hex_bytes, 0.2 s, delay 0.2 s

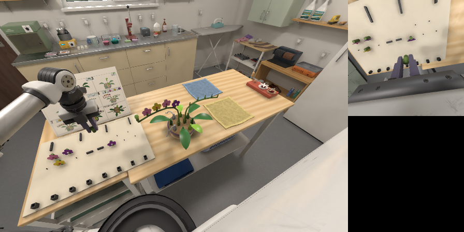R -339 417 335, -1 100 0, 90 1 44, 16. Base. Camera 604, 0 72 70, 100 0 0

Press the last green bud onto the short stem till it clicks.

7C9A8D6CB800800800FFF800800800
